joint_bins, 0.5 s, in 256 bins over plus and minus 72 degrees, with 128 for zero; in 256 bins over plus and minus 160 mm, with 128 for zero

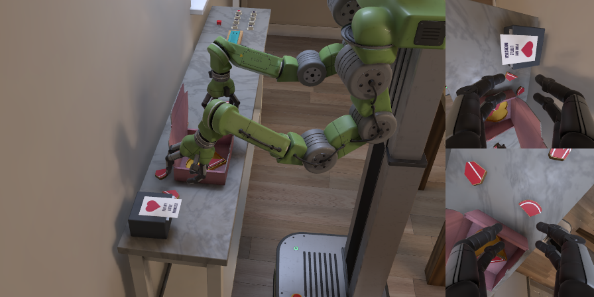R joints -7 -22 76 56 126 141 -79, 474 -144 102, 1 1 -100, -85 -53 -2, 56, tips 18 -36 147, 18 36 146, -18 36 147, -18 -36 147. L joints 14 -20 65 81 151 123 -54, 547 258 184, 47 -12 -87, 88 0 47, 49, tips 18 33 147, 18 -32 147, -18 -33 147, -18 33 147. Torso joints 762. Base. Camera 321 1313 1154, 8 -77 -64, -100 -10 0

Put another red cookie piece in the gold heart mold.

140 128 122 137 121 137 170 113 128 128 128 128 128 128 128 128 128 128 128 128 128 128 128 128 128 128 128 101 128 128 128 128 128 128 128 128 128 128 128 128 128 128 128 128
